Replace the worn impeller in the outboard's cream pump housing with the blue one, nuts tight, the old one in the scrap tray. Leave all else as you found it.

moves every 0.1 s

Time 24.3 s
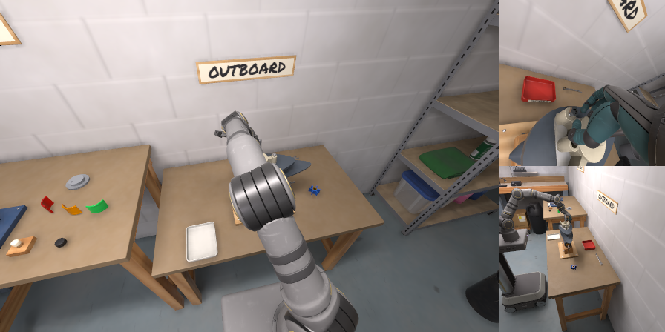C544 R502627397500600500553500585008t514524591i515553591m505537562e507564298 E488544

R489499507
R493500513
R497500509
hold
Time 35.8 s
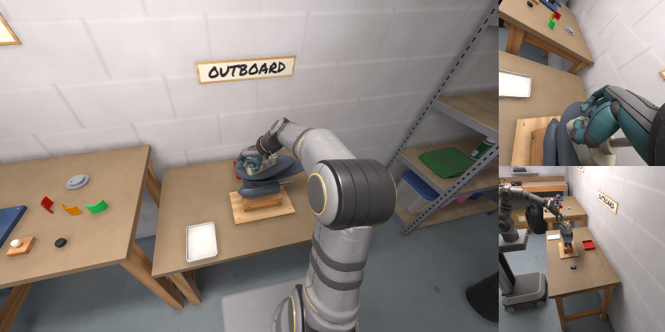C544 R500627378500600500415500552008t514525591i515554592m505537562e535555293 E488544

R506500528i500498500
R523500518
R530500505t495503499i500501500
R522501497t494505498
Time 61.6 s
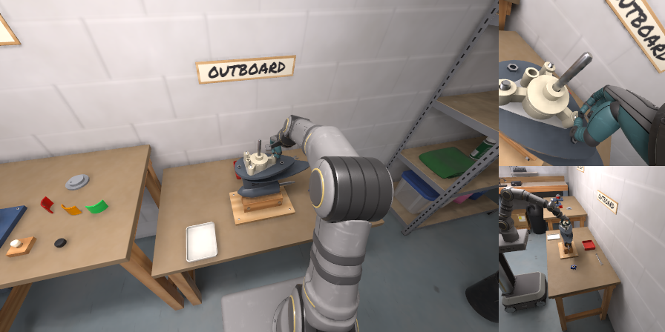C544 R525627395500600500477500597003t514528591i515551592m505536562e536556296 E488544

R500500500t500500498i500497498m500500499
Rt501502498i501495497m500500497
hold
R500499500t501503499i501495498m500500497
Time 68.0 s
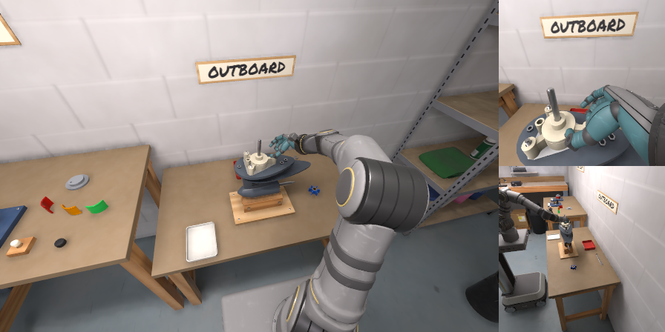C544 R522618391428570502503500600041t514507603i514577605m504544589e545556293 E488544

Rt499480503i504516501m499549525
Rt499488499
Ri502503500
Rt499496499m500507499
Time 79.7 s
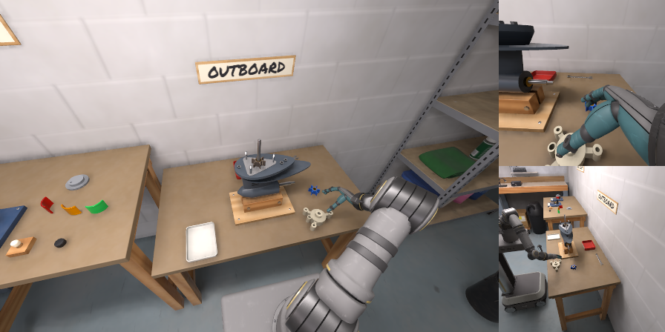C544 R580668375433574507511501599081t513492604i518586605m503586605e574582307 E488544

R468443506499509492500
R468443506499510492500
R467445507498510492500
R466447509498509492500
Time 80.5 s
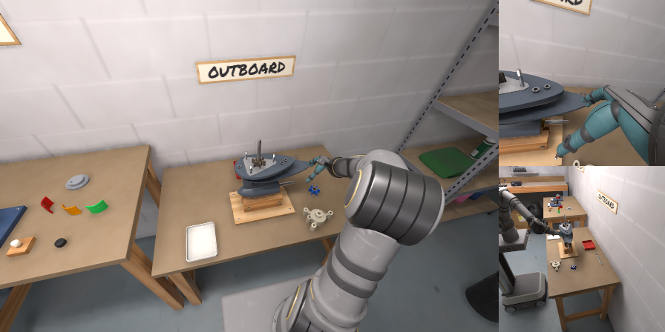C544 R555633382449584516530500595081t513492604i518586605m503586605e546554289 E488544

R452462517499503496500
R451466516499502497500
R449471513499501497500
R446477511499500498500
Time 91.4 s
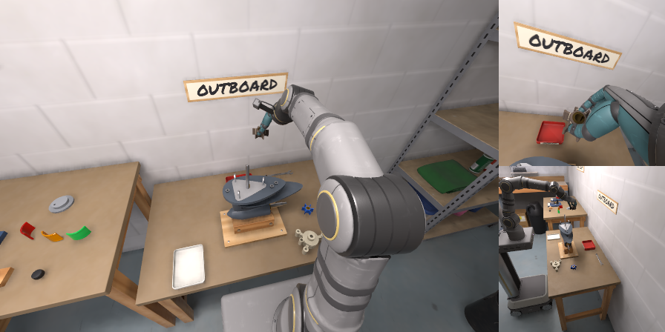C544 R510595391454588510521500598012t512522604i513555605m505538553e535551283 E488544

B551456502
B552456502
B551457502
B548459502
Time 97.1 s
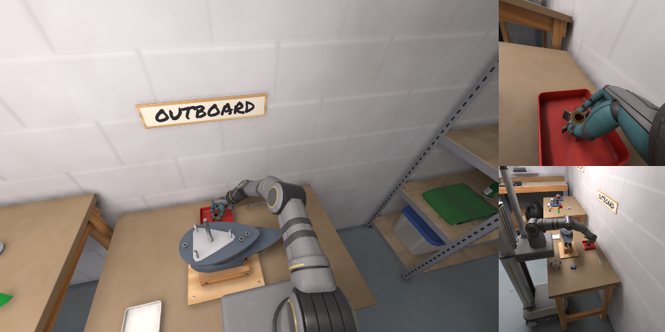C544 R463705377475588460416500554013t514522604i513556605m505538553e527613333 E488544

R501508500
R501505500
hold
hold
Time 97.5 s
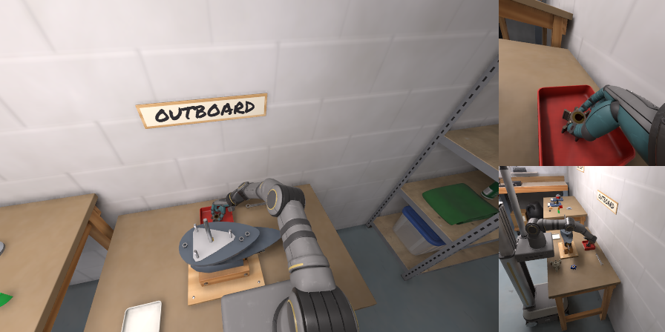C544 R463707377475588460416500554013t514522604i513556605m505538553e527615333 E488544

hold
R500500500t499506499i500494499
Rt500502500i500498500
Rt500499500i500501500
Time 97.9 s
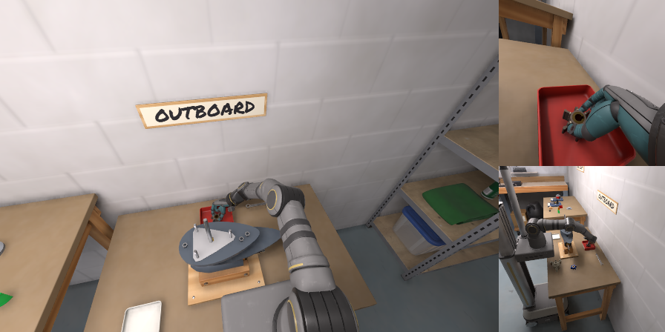C544 R463708377475588460416500554014t513521605i513557606m505538553e526615333 E488544

Rt501499500
Rt500498500i500502500
Rt500498500i500502500
Rt500494500i500506500m500500501
Rt500493500i500508500m500499505
Ri500506500m500498506
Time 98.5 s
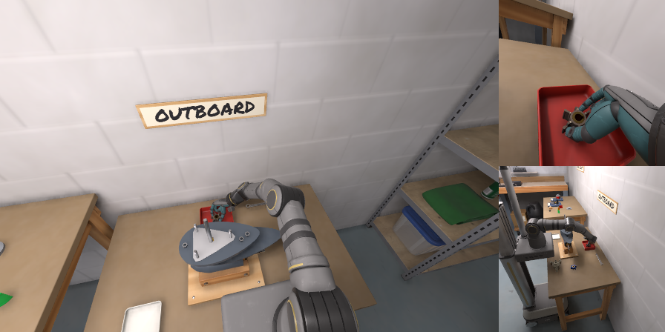C544 R463708377475588460416500554024t513514605i513564605m505537555e526616333 E488544

Rt499497500m500499506
Ri500501500m500500505
hold
R501498500m500500503
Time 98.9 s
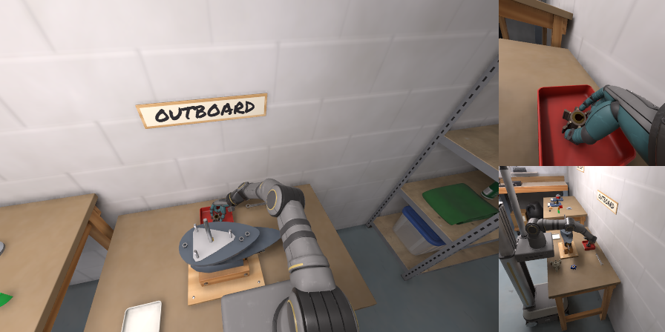C544 R463708377475588460416500554026t513512605i513566605m505536561e526616333 E488544

R501494500
R501489500m500500501
R500480500
R501473500
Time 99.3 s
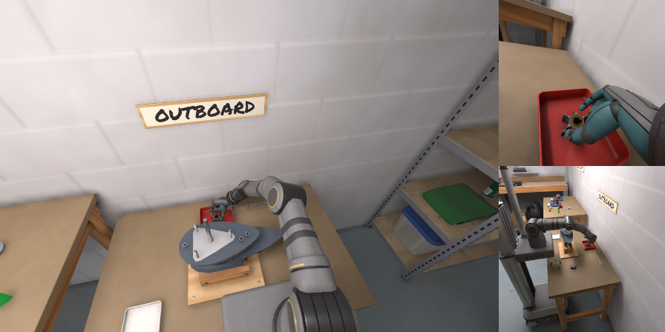C544 R463703377475588461416500554026t513512605i513566605m505536562e527613333 E488544

R506469499500499501500
R514470498500498501500
R529477495500496500500
R544484493500494500500
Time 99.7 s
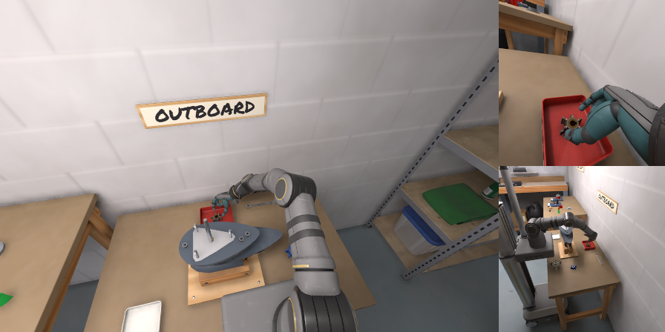C544 R469694376476588460414500552026t513512605i513566605m505536563e531603332 E488544

R557490490500494500500
R563493489499494500500
R564496486
R564497485e532486491
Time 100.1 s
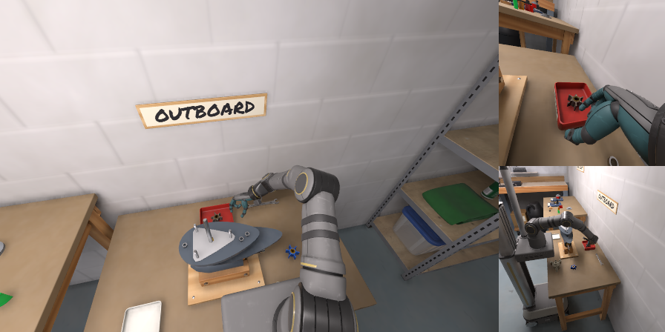C544 R490692372478588459412500547026t513512605i513566605m505536563e543597330 E488544

R564498482e532485488
R564498481500501500500e532486487
R563500478500502500500e533487485
R562501476500504500500e532487483
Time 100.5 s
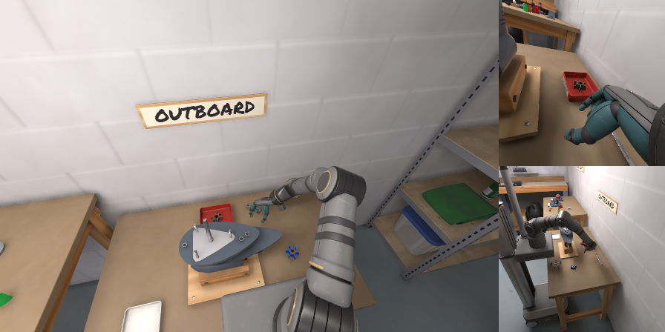C544 R512692366477588459412500548026t513512605i513566605m505536563e555592326 E488544

R561501474500505500500
R559502473499507500500
R558503473499508500500
R556504473499509500500
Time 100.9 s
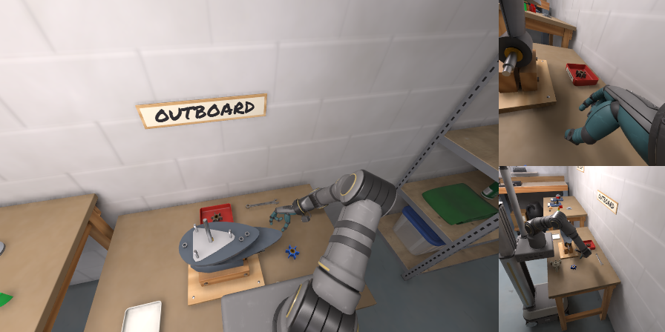C544 R533693357474588461417500556026t513512605i513566605m505536563e566589319 E488544

R554505473500509500500
R550505474500509500500
R541505479500507500500
R530503485499505500500
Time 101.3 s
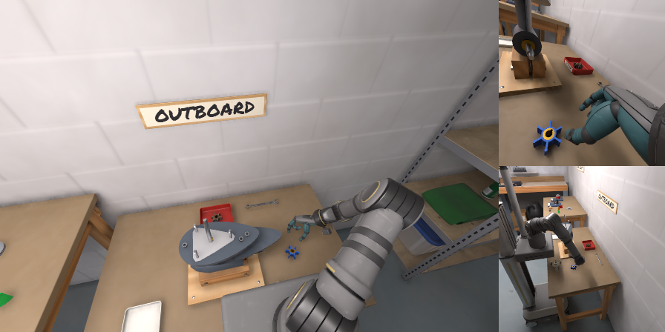C544 R549694348470588464423499564026t513512605i513566605m505536563e574588312 E488544

R517502491
hold
hold
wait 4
R500501501
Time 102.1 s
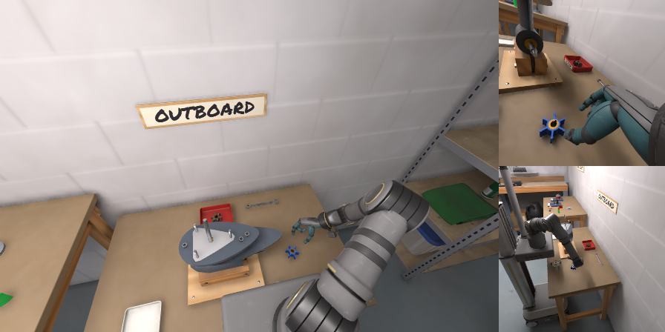C544 R552695347469588464424500565026t513512605i513566605m505536563e576588310 E488544

hold
hold
hold
R496502496500501500500
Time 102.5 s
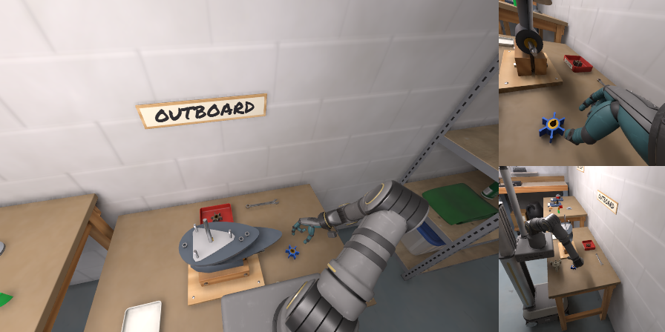C544 R552695347469588464424500565026t513512605i513566605m505536563e576588311 E488544

R493504491
R488508484500501499500
R485512480500501499500
R485516481
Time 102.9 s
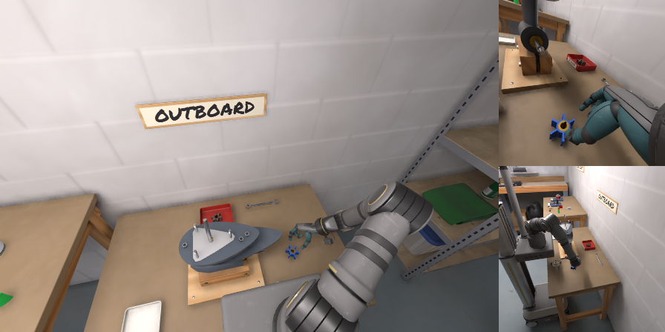C544 R548698341469588465425500566026t513512605i513566605m505536563e577588309 E488544

R488518485
R493519491
R497518496
R499516499
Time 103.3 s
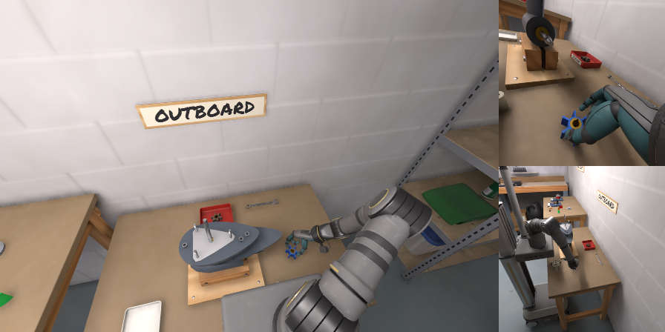C544 R546705338469588465425500566026t513512605i513566605m505536563e579592310 E488544

R500514500
R500511500
R500508500
R500504501
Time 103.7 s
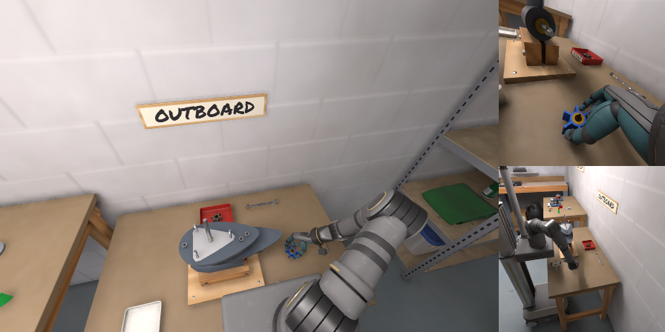C544 R546708338469588464425500566026t513512605i513566605m505536563e580596311 E488544

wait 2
R500500500
hold
Rt500503500i500497500
Rt500505500i500495500
Rt500505500i500495500
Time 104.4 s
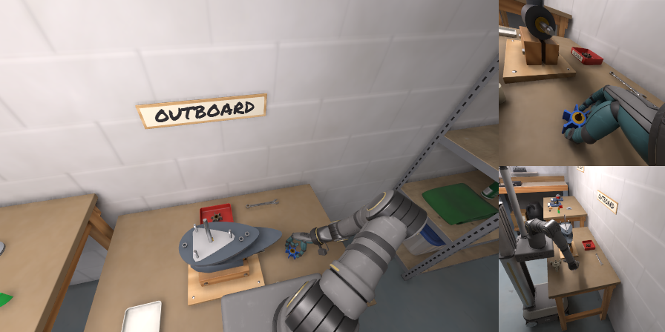C544 R546709338469588465425500566022t513515605i513563605m505536563e580596311 E488544

Rt500505500i500494500
Rt500505500i500494500
Rt500504500i500494500
Rt500504500i500494500
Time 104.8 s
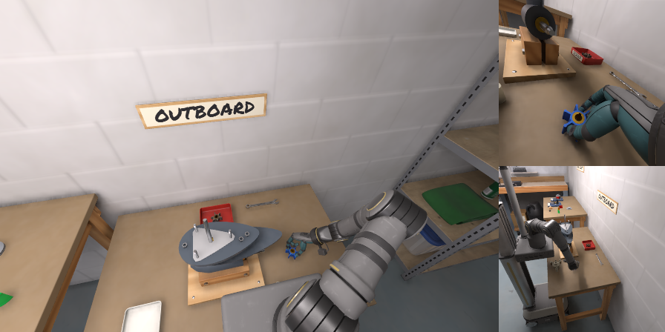C544 R546709338469588465425500566015t513519605i513557606m505536563e580596311 E488544

Rt500505500i500499500
Rt500507498i501493498m500500499
Rt501514496i502486495m500500497
Rt501519494i503480493
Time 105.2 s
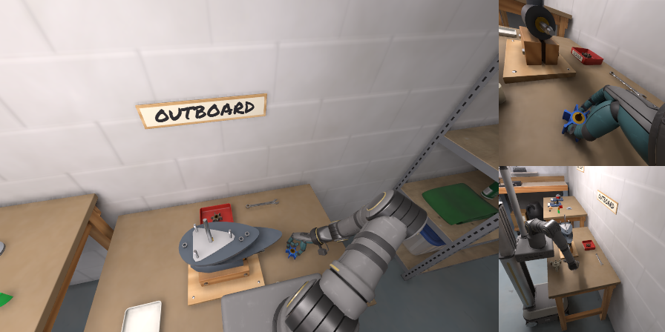C544 R546709338469588465425500566012t513521604i513555605m505536561e580596311 E488544

Rt502518494m500500497
Rt502519494m500500497
R500496500
R500491500m500500497
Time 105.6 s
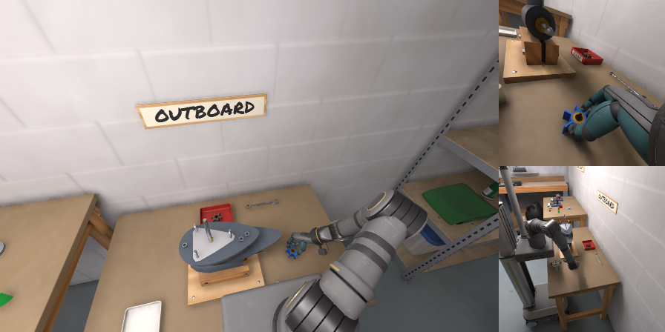C544 R546708338469588465425500566011t513522604i513555605m506537558e580596311 E488544

R500484500
R500478501
R500474501m500500498
R500473500
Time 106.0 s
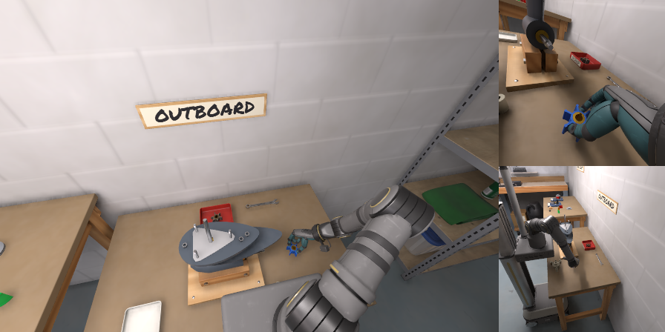C544 R546701338469588465425500566011t513522604i513555605m506537555e579590309 E488544

R500477500
R501483500m500501498
hold
R500496500
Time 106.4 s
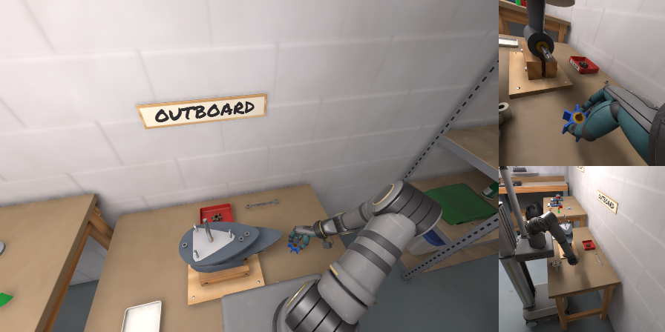C544 R546695338469588465425500566012t513522604i513555605m506537553e577584307 E488544

hold
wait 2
R499492507501503500500
R499484514501507500500
R497470525501513500500
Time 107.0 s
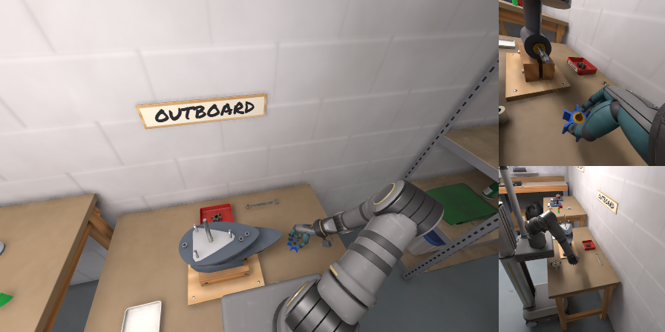C544 R546693340468589466427500568012t513522604i513555605m506538553e576583306 E488544

R496460533500518500500
R495452540500522500500
R494449542500523500500
R494449544501523500500
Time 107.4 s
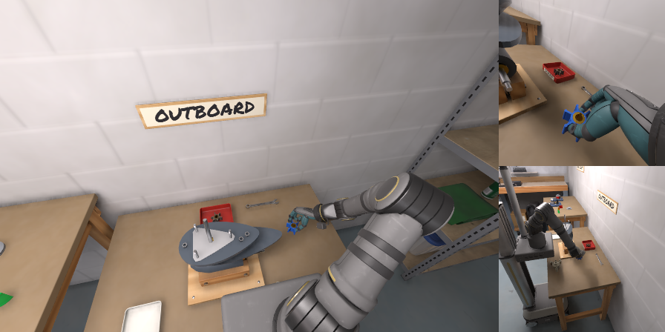C544 R544678353462589475445500584012t513522604i513555605m506538553e571573302 E488544

R493450545501523500500
R493452546501523500500
R492452546500523500500
R492453546500523501500
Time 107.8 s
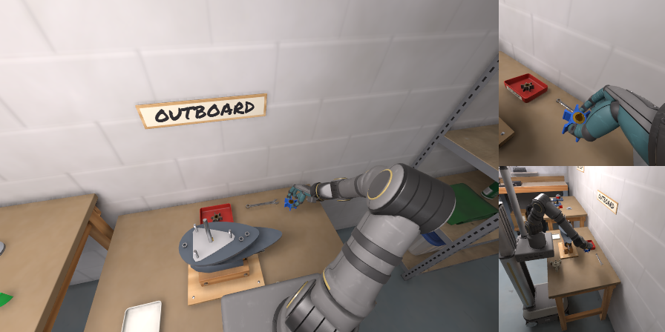C544 R542661369457589486470500595012t513522604i513555605m506538553e562564298 E488544

R492453547500523501500
R492453547501523501500
R492452547501523500500
R492452545501523500500
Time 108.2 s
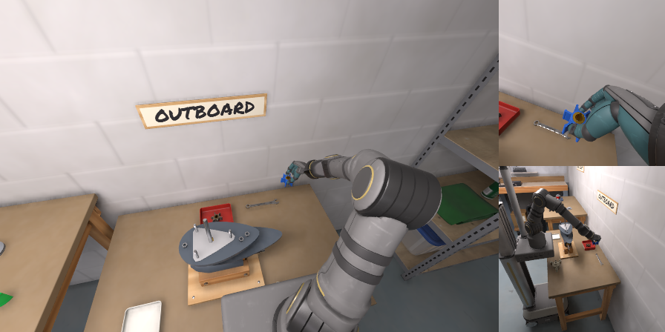C544 R539645386454589499497500600012t513522604i513555605m506538553e553559297 E488544

R492454543500523500500
R493458537500524500500
R494462529500524500500
R495465520501524500500
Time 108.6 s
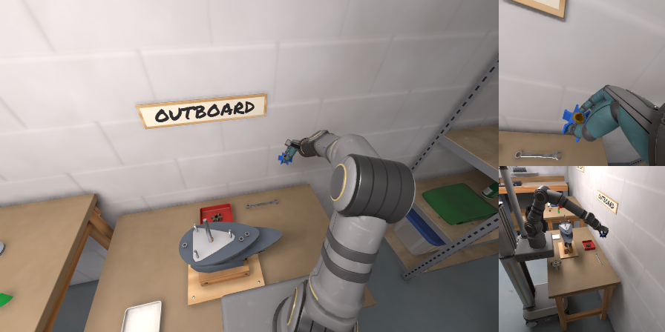C544 R536630399456589511525500597012t513522604i513555605m506538553e543557297 E488544

R495468514501524500500
R495470511500524500500
R496471510500524500500
R496471510500523500500
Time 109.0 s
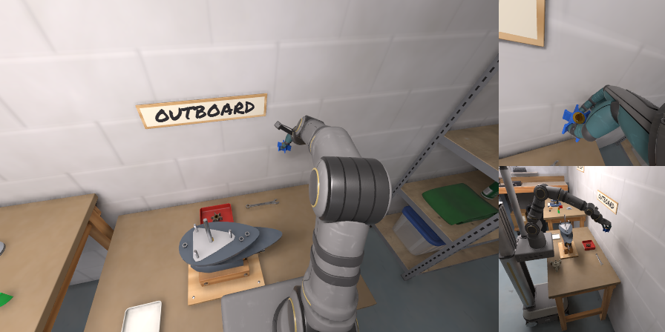C544 R535619404461589523551500586012t513522604i513555605m506538553e534555295 E488544

R496471510500523500500
R495471509500524500500
R493473507500524500500
R487478501501524500500
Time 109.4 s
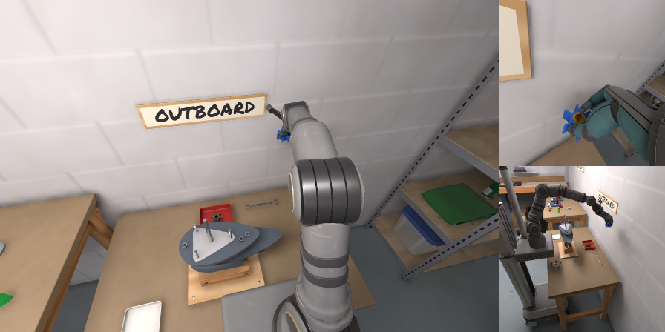C544 R533609407469589533573500569012t513522604i513555605m506538553e526556295 E488544

R480485493500524500500
R473492484500524500500
R468497477500524500500
R466500474500523500500
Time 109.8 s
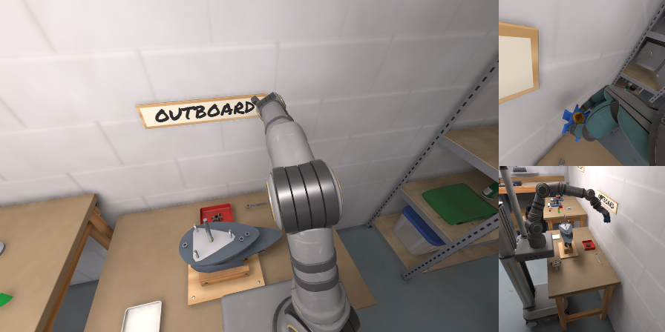C544 R525605403479589540589500546012t513522604i513555605m506538553e519556292 E488544

R467501474500522500500
R472501479500519500500
R480501485500514500500
R489500492500508500500
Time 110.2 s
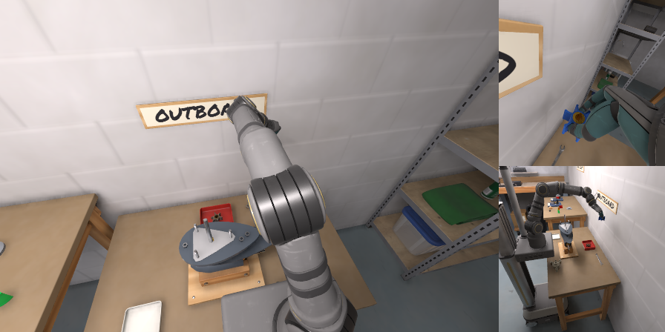C544 R515605395490589545597499524012t513522604i513555605m506538553e513557290 E488544

hold
R499500499
hold
hold
hold
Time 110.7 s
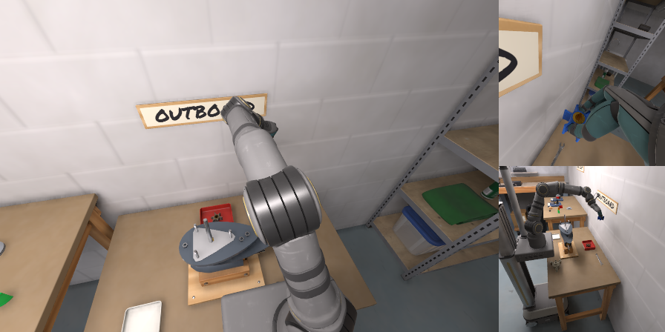C544 R514605394491589545598499521012t513522604i513555605m506538553e512557290 E488544

hold
R502500501
hold
hold
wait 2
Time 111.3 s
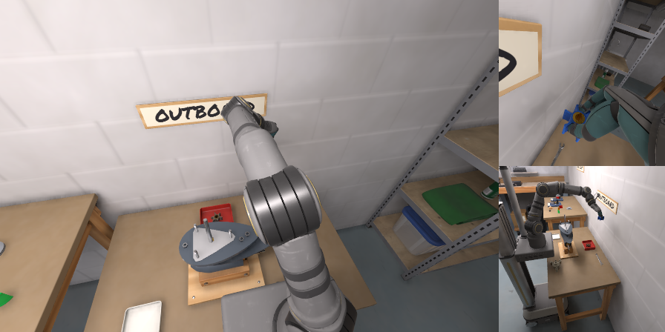C544 R514605395491589545598499521012t513522604i513555605m506538553e513557290 E488544

B496504500
B488510500
B479518500
B472525500
